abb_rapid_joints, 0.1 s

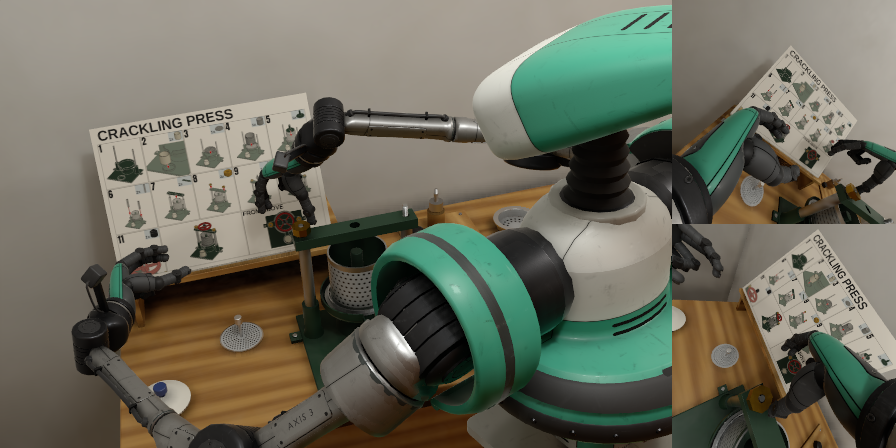R joints 83 5 -75 69 50 -72 43, 590 108 260, 0 0 -100, 93 36 0, 86, tips 7 -5 123, 24 96 125, 6 96 126, -10 40 66, -21 39 60. L joints 26 46 -8 69 125 -54 3, 589 330 251, 16 -98 -14, -99 -17 0, 53, tips 14 -13 125, 23 -80 126, 6 -81 126, -10 -40 66, -21 -39 60. Torso joints 310. Base. Camera -428 589 977, 72 -41 -56, -54 -84 -7
T_ROB_R: MoveAbsJ [83.3,4.5,-74.6,68.9,50.4,-71.5,42.7], vmax, fine, tool0;
T_ROB_R: g_MoveTo 86.3;
T_ROB_R: Set_thumb [7.5,-5.0,123.4];
T_ROB_R: Set_index [24.1,96.5,125.4];
T_ROB_R: Set_middle [6.2,96.2,125.7];
T_ROB_R: Set_ring [-9.9,40.4,66.0];
T_ROB_R: Set_little [-21.0,39.0,59.6];
T_ROB_L: MoveAbsJ [25.9,45.8,-7.7,69.0,125.5,-53.5,2.6], vmax, fine, tool0;
T_ROB_L: g_MoveTo 52.5;
T_ROB_L: Set_thumb [14.4,-12.8,124.6];
T_ROB_L: Set_index [23.5,-80.2,125.9];
T_ROB_L: Set_middle [6.4,-80.6,125.7];
T_ROB_L: Set_ring [-9.8,-40.4,66.2];
T_ROB_L: Set_little [-21.0,-38.7,59.7];
Set_torso [310.4];
Set_base [0.0,0.0,0.0];

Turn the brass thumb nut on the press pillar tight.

T_ROB_R: MoveAbsJ [82.9,5.1,-74.8,72.3,49.6,-73.0,45.1], vmax, fine, tool0;
T_ROB_R: g_MoveTo 83.8;
T_ROB_R: Set_thumb [17.4,-2.2,124.3];
T_ROB_R: Set_index [24.1,96.6,125.4];
T_ROB_R: Set_middle [6.1,96.3,125.7];
T_ROB_R: Set_ring [-9.8,40.2,65.3];
T_ROB_R: Set_little [-20.7,38.9,59.6];
T_ROB_L: MoveAbsJ [25.8,45.9,-7.5,69.0,125.6,-53.7,2.4], vmax, fine, tool0;
T_ROB_L: g_MoveTo 53.0;
T_ROB_L: Set_thumb [14.5,-12.9,124.6];
T_ROB_L: Set_index [23.5,-80.4,125.9];
T_ROB_L: Set_ring [-9.9,-40.6,65.8];
T_ROB_L: Set_little [-20.7,-38.6,59.7];
Set_base [0.0,-0.1,0.0];
